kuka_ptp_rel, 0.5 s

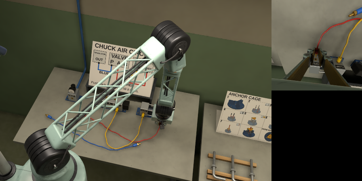R joints 44 56 123 -45 -19 1, 587 -426 61, 34 0 -94, 0 100 0, 15. Torso joints 347. Base. Camera -427 -402 1563, 63 9 -77, 21 -98 5

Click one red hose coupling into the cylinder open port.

PTP_REL {A1 -1.14, A2 0.05, A3 -1.33, A4 -1.53, A5 0.91, A6 2.82}
GRIP(0.5)
